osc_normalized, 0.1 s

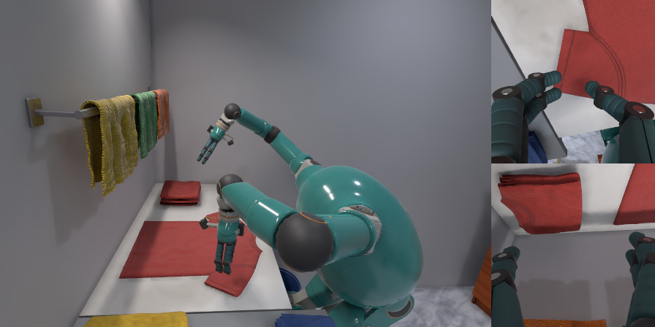R 528 -361 1029, 52 -1 -85, 0 100 -1, 126, tips 0 -75 146, 12 74 147, -12 74 147. L 429 169 855, 0 0 -100, -33 -94 0, 28, tips 0 23 146, 12 -22 147, -12 -22 147. Base. Camera 473 824 1356, -11 -95 -29, -99 10 6

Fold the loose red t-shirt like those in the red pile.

[0.000, 0.000, 0.000, 0.000, 0.000, 0.000, -1.00, 0.000, 0.000, 0.000, 0.000, 0.000, 0.000, 0.000, 0.000, 0.000, -0.001, 0.004, -0.023, 0.000, 0.001, -0.007, 0.55, 0.000, 0.000, 0.000, 0.000, 0.000, 0.000, 0.000, 0.000, 0.000, 0.000, 0.000, 0.000]
